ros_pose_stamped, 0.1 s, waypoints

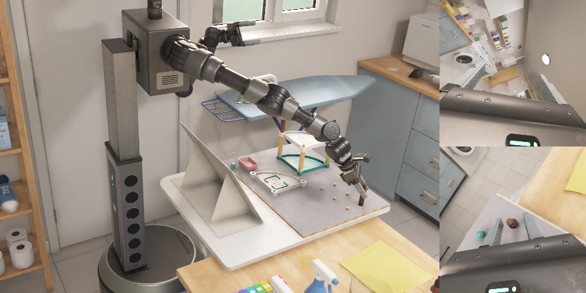R 609 -784 975, 44 -42 -79, -69 -72 -1, 44. L 522 -29 1398, 76 -62 20, -46 -29 84, 110. Base. Camera -623 -1908 2010, 41 77 -48, 89 -44 4
right_pose: {position: {x: 0.6091, y: -0.7840, z: 0.9751}, orientation: {x: 0.877, y: -0.355, z: 0.302, w: 0.118}}
right_gripper: {position: 0.0435}
left_pose: {position: {x: 0.5219, y: -0.0292, z: 1.3976}, orientation: {x: 0.623, y: 0.108, z: 0.507, w: 0.586}}
left_gripper: {position: 0.1100}
base: {forward: 0.0000, left: 0.0000, turn_left: 0.000}

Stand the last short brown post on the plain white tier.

right_pose: {position: {x: 0.6091, y: -0.7857, z: 0.9564}, orientation: {x: 0.874, y: -0.359, z: 0.305, w: 0.121}}
left_pose: {position: {x: 0.5213, y: -0.0289, z: 1.3978}, orientation: {x: 0.623, y: 0.106, z: 0.507, w: 0.586}}
